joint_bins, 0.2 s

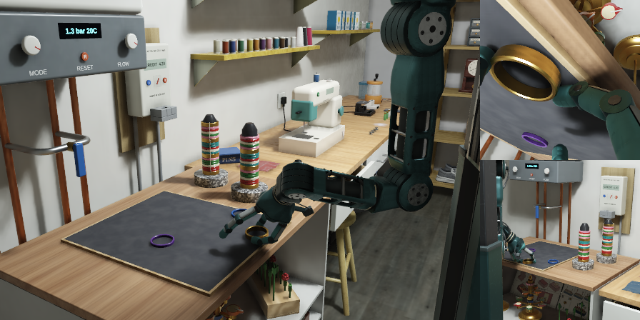R joints -26 -10 116 -54 -100 -66, 402 14 19, 48 -9 -87, 2 100 -9, 87, tips 0 -70 153, 1 1 147, -73 42 153. Torso joints 683. Base. Camera 224 960 523, 21 -93 -30, -98 -22 0

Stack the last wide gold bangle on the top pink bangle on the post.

134 129 145 128 124 111 123 128 128 128 128 128 128 128 128 128 128 128 128 128
